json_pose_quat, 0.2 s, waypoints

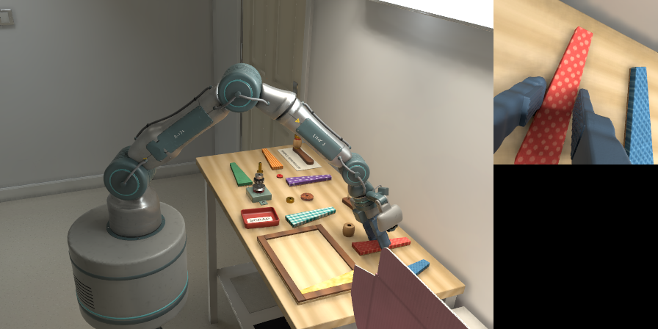R 494 -566 28, 24 -37 -90, -42 -87 25, 36. Base. Camera -595 -1108 844, 63 64 -45, 72 -70 1
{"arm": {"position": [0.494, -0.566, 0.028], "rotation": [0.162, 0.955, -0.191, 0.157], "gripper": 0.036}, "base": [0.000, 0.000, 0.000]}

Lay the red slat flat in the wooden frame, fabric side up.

{"arm": {"position": [0.494, -0.566, 0.033], "rotation": [0.162, 0.955, -0.191, 0.158], "gripper": 0.030}}
